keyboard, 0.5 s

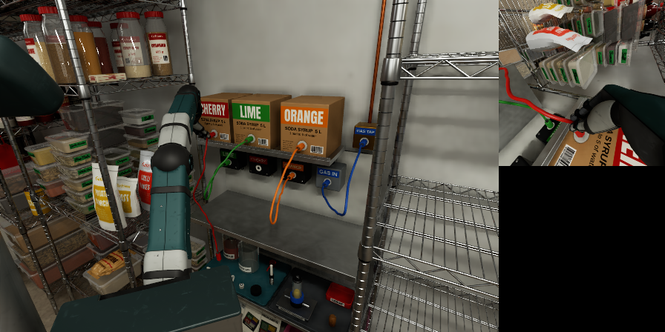R -195 295 1116, 53 74 42, -75 17 65, 0, tips 18 38 126, 27 52 126, 5 46 121. Base. Camera 1513, -2 37 93, 100 4 0

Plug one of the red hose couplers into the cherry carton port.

> a1 s2 thumb 0 1 -1
